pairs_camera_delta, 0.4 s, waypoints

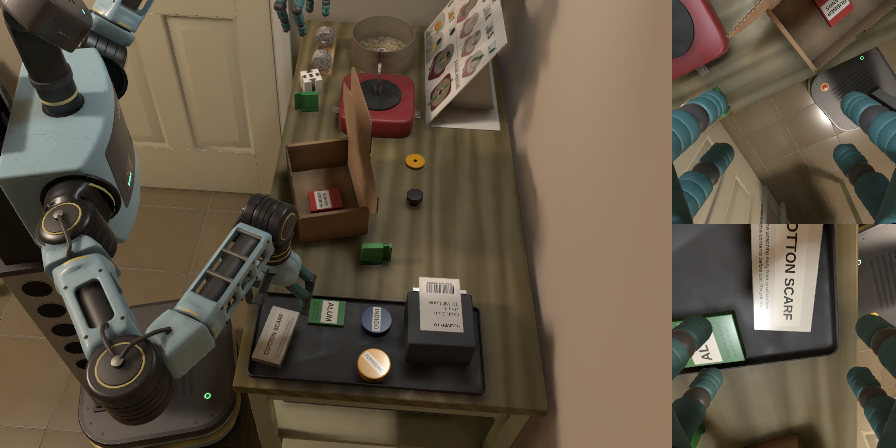R -102 130 1111, 0 63 78, -97 -18 15, 83, tips 19 -49 131, 19 50 131, -19 50 131, -19 -49 131. L -58 -400 1180, 5 69 72, -51 64 -58, 65, tips 19 41 131, 19 -41 131, -19 -41 131, -19 41 131. Base. Camera 1040, 0 -63 -78

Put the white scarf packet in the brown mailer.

R: position x=-11 y=+55 z=+8 rotation rx=-0.5 ry=+1.3 rz=+2.4 thumb thumb_x=+0 thumb_y=-1 thumb_z=+0 middle middle_x=+0 middle_y=+0 middle_z=+0 ring ring_x=+0 ring_y=+0 ring_z=+0 | L: position x=+0 y=+0 z=+0 grip=+1 thumb thumb_x=+0 thumb_y=+0 thumb_z=+0 index index_x=+0 index_y=+0 index_z=+0 middle middle_x=+0 middle_y=+0 middle_z=+0 ring ring_x=+0 ring_y=+0 ring_z=+0 | base forward=+0 left=+0 turn_left=+0.0
